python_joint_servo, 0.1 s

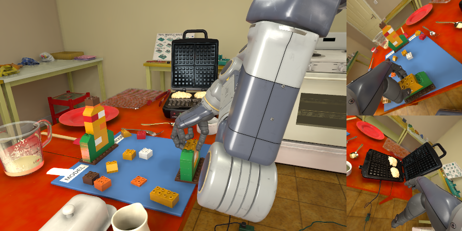R joints 15 53 61 97 -11 -112 -75, 397 -503 239, 1 0 -100, 100 -1 1, 96, tips 15 -12 123, 21 106 124, 4 106 125, -13 107 122, -28 104 102. L joints 62 18 -121 113 -22 -98 80, 346 74 87, 1 0 -100, -92 -39 -1, 25, tips 16 -26 124, 24 -66 125, 8 -66 124, -10 -43 56, -22 -42 50. Torso joints 627. Base. Camera -2 584 414, 58 -73 -35, -79 -62 -2
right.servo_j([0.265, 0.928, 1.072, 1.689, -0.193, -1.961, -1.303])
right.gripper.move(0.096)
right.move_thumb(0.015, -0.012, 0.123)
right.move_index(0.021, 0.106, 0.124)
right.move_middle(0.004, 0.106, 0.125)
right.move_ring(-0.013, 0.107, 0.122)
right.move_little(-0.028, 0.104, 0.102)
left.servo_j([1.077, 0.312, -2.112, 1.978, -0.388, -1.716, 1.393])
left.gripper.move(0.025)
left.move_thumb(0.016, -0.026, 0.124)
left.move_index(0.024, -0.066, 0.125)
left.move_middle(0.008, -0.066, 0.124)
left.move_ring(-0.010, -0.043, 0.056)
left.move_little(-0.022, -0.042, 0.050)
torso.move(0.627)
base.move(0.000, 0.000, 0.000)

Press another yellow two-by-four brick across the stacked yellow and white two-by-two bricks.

right.servo_j([0.264, 0.931, 1.069, 1.689, -0.196, -1.962, -1.301])
left.servo_j([1.198, 0.264, -2.198, 1.952, -0.427, -1.684, 1.346])
left.gripper.move(0.010)
left.move_thumb(0.018, -0.047, 0.118)
left.move_index(0.023, -0.057, 0.122)
left.move_middle(0.006, -0.056, 0.121)
left.move_little(-0.021, -0.041, 0.051)
torso.move(0.625)
